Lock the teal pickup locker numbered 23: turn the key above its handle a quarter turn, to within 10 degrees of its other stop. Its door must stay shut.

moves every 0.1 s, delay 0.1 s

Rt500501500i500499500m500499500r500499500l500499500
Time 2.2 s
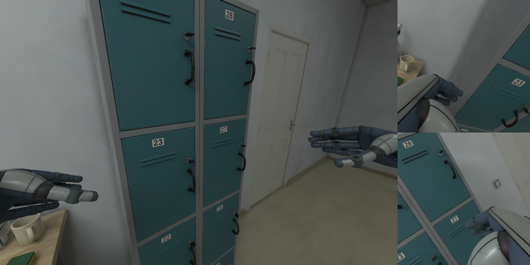C516 R569529324409530527525487596093t515490622i521603619m504605623r487605619l472601598e624582229 L448542308567551555572477434093t515510622i521397619m504395623r487394619l472398598e377575245

R497502503502500499500t500512500i500489503m500488500r500488500l500492504
R492504508505499498500
R485508514509498496500t500511500i500492502m500489500r500489499
R480510520513497495500t500511500i500491502m500489500r500490499l501495502
R477513523515497494500t500511500i500481501m500488500r500489500l501494502
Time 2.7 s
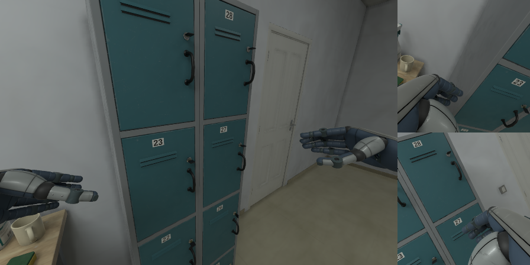C516 R563532330410532529521473594072t515504622i521592622m504591623r488591619l472593603e624581230 L448542308567551555572477434093t515510622i521397619m504395623r487394619l472398598e377575245

R476513522516498494500t500510500i500483501m500488500r500487500l500494502
R475514521516499494500t500507500i500489500m500488500r500487500l500495502
R475514520516500494500t500505500i500494500m500489500r500489500l500496502
R475514520516500495500t500505500m500494500r500495500l500495502
R475515519516501495500t500506500m500496500r500497500l500491502
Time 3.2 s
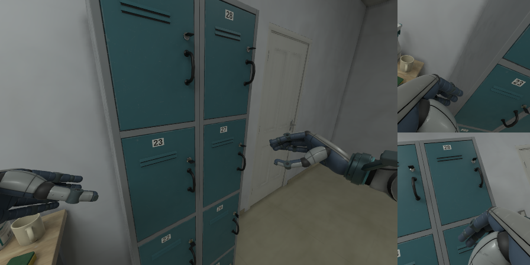C516 R548541343413533538513442580041t515517622i521573623m504573623r488573619l472584606e623577235 L448542308567551555572477434093t515510622i521397619m504395623r487394619l472398598e377575245

R475515519516502495500t500504500m500499500l500489502
R474515519516503494500t501507498i500493499m500496499
R474515518516503495500t500502500i500499500m500500499l500498500
R474516517516503495500t500509498i500496499m500498499l500499500
R475516517515504495500t499501500i500503500m500501500
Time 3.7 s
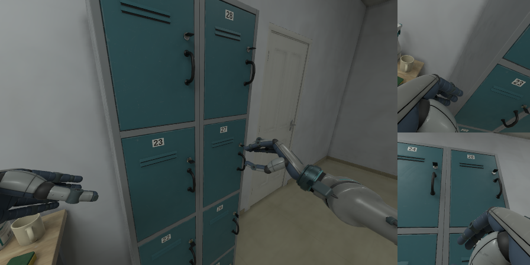C516 R535548353419529550510421561032t515523622i521569623m504571622r488572619l472575607e621573246 L448542308567551555572477434093t515510622i521397619m504395623r487394619l472398598e377575245

R474516516516504495500l501498500
R474516514516505496500t500497501e488487525
R473517514515506496500
R473515513515507496500i500501500l500499500
R473517513515507496500
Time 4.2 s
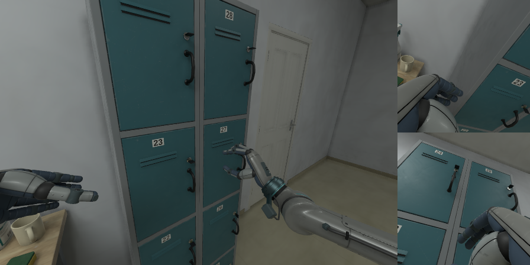C516 R521557361427519566506406534033t515523622i521571623m504571622r488572619l473573607e614567261 L448542308567551555572477434093t515510622i521397619m504395623r487394619l472398598e377575245

R474517512514508496500
R473517511514508496500
R473517511514509497500
R473516510514509497500
R478514507511508497500
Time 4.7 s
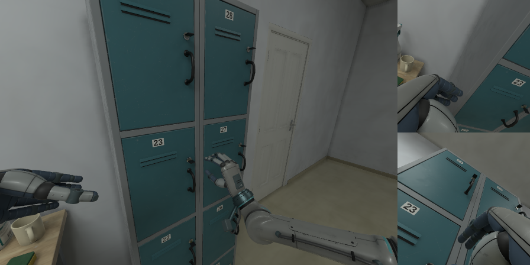C516 R506566368440505580502400507034t515523622i521572623m504571622r488572619l473573607e601568278 L448542308567551555572477434093t515510622i521397619m504395623r487394619l472398598e377575245

R486509504507506498500
R493504502504503500500
hold
hold
hold
R499500502t500501500r500499500l500499501
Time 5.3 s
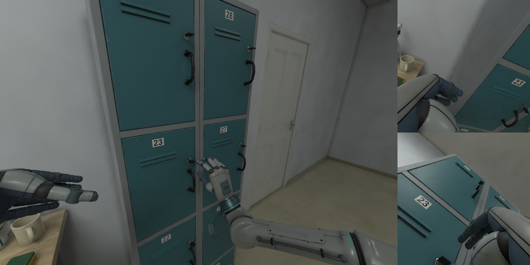C516 R502568370444500583500400500034t515523622i521572623m504571622r488572619l473573607e597570283 L448542308567551555572477434093t515510622i521397619m504395623r487394619l472398598e377575245

R495500509t500505500i500496500m500496500r500495500l500492500
R491500516l500493500e488503510
R489500520t500505500i500496500r500495500l500497500
R489500520500501499500t500504500i500496500m500496500r500495500l500496500
R490500515t500504500i500496500r500495500l500496500
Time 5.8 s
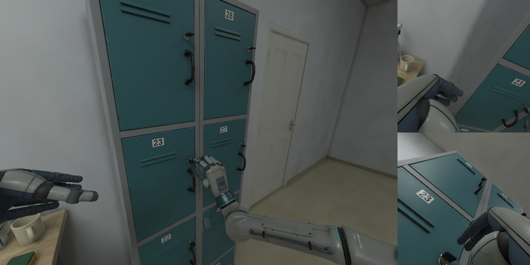C516 R499568377444500583500400500024t515528622i521568623m504567622r488567619l473567608e590570288 L448542308567551555572477434093t515510622i521397619m504395623r487394619l472398598e377575245

R493500510500500500500t500504500i500496500m500496500r500495500l500495500
R496500506t500504500i500496500m500496501r500495500l500495500
R498500503t500504500i500496499m500496500r500495500l500496500
R500500502t500504500i500495499m500496500r500495500l500495500
Rt500504500m500495500r500495500l500494499
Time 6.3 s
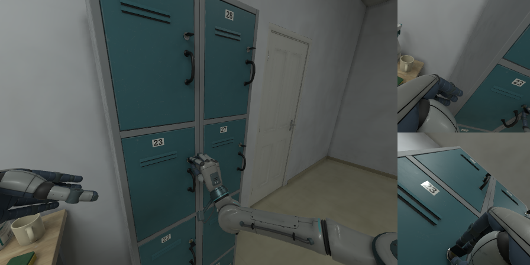C516 R496569381444500583500400500011t515535622i521560622m504561623r488558619l472559608e587570290 L448542308567551555572477434093t515510622i521397619m504395623r487394619l472398598e377575245

Rt500504500i500499500m500495500r500495500
Rt500504500m500495500r500495500
Rt500505500m500495500
Rt500505500i500497499m500495500
Rt499505500
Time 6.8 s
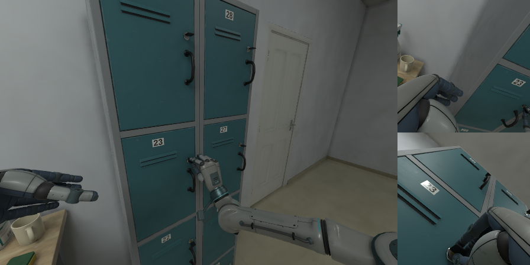C516 R496569381445500583500400500002t516540622i521559622m504554623r488552619l472554607e587570290 L448542308567551555572477434093t515510622i521397619m504395623r487394619l472398598e377575245

Rt499500500m500501500
Rt500502499i500506501m500499499r500501500l500501500
R499499500t502517492i499498499m500494497
Rt505531482i499489496m501489495
Rt507539473i499481493m501487493
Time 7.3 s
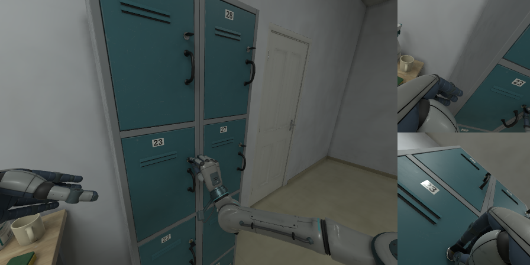C516 R496569381445500583500400500000t516544621i521558621m504549622r488552619l472555607e587570290 L448542308567551555572477434093t515510622i521397619m504395623r487394619l472398598e377575244

Rt505533478i499484495m501491496
Rt503525485i499488496m500495497
R499497497501500499500t503530481i499485494m499493496
R500497498504500494500t504533477i500483493
R500497498509500488500t505535476i500482493m500492496
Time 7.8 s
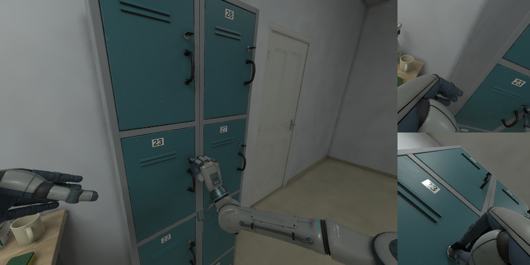C517 R496569381444501583496400498000t516545621i519558621m504547620r488553619l472555607e587570289 L448542308567551555572476434093t515510622i521397619m504395623r487394619l472398598e377575244

R501496499514500480500i501481493
R501495499518500474500
R499496497520500471500
R498496497520500471500t501534476m499496497
R498498497520500471500i497479492m499498499r500499500l500499500e499484494
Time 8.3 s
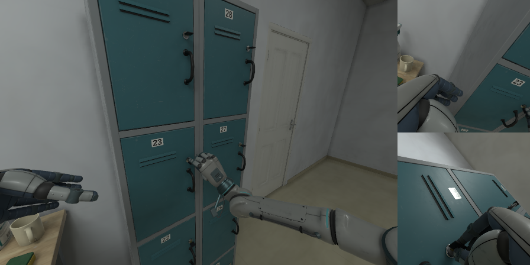C517 R496568382445500583452418468000t518547620i523559622m506543619r488553619l472555607e587562286 L448542308567551555572477434093t515510622i521397619m504395623r487394619l472398598e376575244

R498498497519500471500m499499499
R499499497519500471500
R499497498519500472500t503532478i502476491m500499500
R499497497520500471500
R498498497519500471500
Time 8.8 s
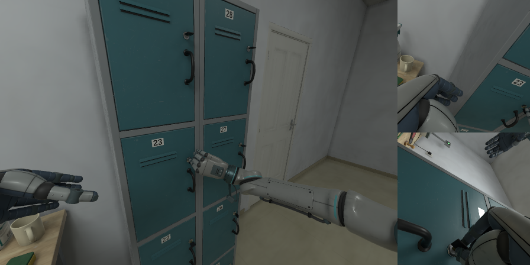C517 R496566381444499583421471447000t517548620i520560622m505542619r488552619l472554607e583551283 L448542308567551555572477434093t515510622i521397619m504395623r487394619l472398598e377575244

R498500498519500471500t501532479i499474490m500498499r500499500l500499500
R499500498519501471500
R499501498516501474500
R500502499513500478500t500532478i498475490m500496498r500499500l500499500e489484491
R500503499508500488500
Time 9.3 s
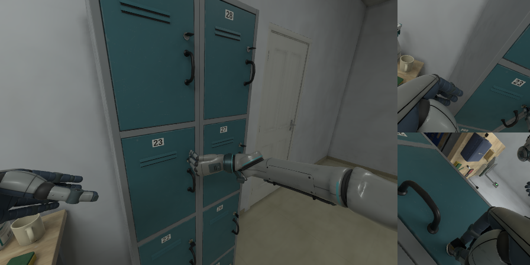C516 R495565381444500583420528447000t519548621i521561622m505541618r488551619l472553607e576539278 L448542308567551555572477434093t515510622i521397619m504395623r487394619l472398598e377575245

hold
hold
R500503499t498531479i499473489
R500503499499500499500t499524486i500479493
R500503499498500500500t499509496i500493498m500499500
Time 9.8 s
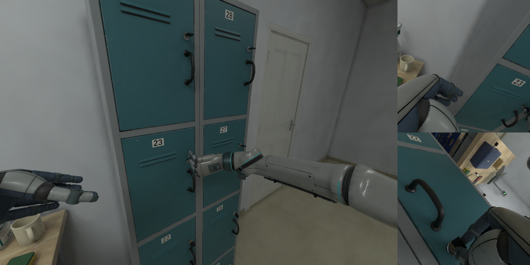C516 R495565381444499583421532447000t519548621i522562623m505539617r488550619l472552607e575539278 L448542308567551555572477434093t515510622i521397619m504395623r487394619l472398598e377575245

R500504499497500502500t500499500i499501500m500501500r500501500l500501500
R500504499497500504500t499497499i499503500m500504500r500504500l500503501
R501503499496500505500t499496499i499505500m500508502r500506500l500505501
R502501497496500506500t498480500i500516500m499527506r500516500l499517501
R504501494496500506500t497467501i500526500m499548506r500527500l499527499
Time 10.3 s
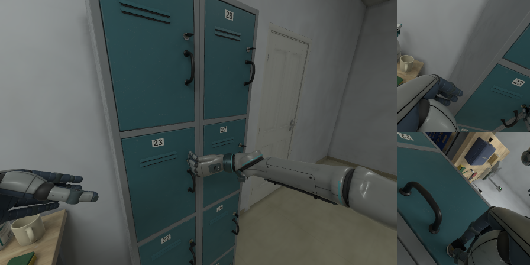C516 R496566380444500583419522446002t518541621i520569623m505548619r488557620l472559608e577540278 L448542308567551555572477434093t515510622i521397619m504395623r487394619l472398598e377575245

R509501488496500505500t497471501i500520500m499541502r500522500l500524498
R514500480496500505500t498483500i500507500m499520499l501514498
R520500470497500505500i500496500m500503500r500507500l501506498
R524500464498500504500m500497501
R523500465498500503500
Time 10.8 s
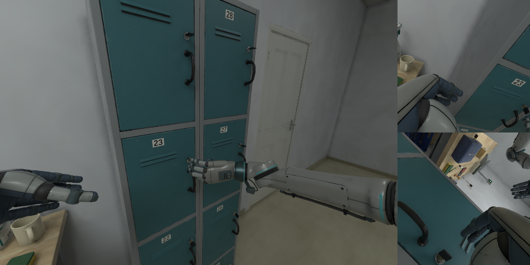C516 R504566367445500584417511445056t515513622i521583623m504584623r487582620l472583606e591540268 L448542308567551555571477434093t515510622i521397619m504395623r487394619l472398598e377575245

R520500470498499503500l501499501
R515500477498499502500
R511501485e514505485
R506501492l500501500e508504492
hold
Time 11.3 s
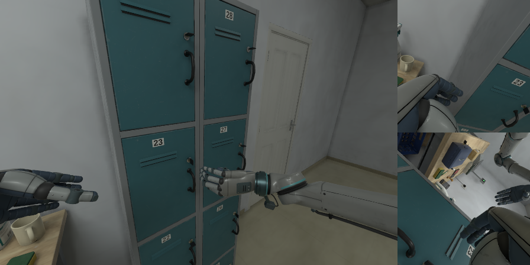C516 R512566356445500583417508445055t515513622i521582623m504583623r487583620l473583606e600541258 L448542308567551555572477434093t515510622i521397619m504395623r487394619l472398598e377575245

hold
R499500501
R499500501500500501500
R500500500
hold
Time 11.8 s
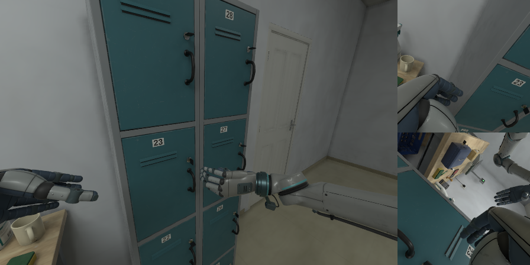C516 R512566356444500583417507445055t515513622i521582623m504583623r487583620l473584606e600541258 L448542308567551555572477434093t515510622i521397619m504395623r487394619l472398598e377575245

hold
hold
hold
hold
hold
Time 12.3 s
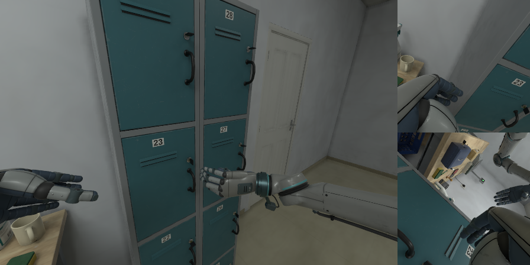C516 R512566356444500583417507445055t515513622i521582623m504583623r487583620l473584606e600541258 L448542308567551555572477434093t515510622i521397619m504395623r487394619l472398598e377575245

hold
hold
hold
hold
hold
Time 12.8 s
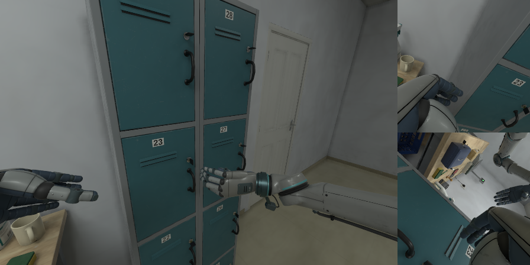C516 R512566356444500583417507445055t515513622i521582623m504583623r487583620l473584606e600541258 L448542308567551555572477434093t515510622i521397619m504395623r487394619l472398598e377575245

done
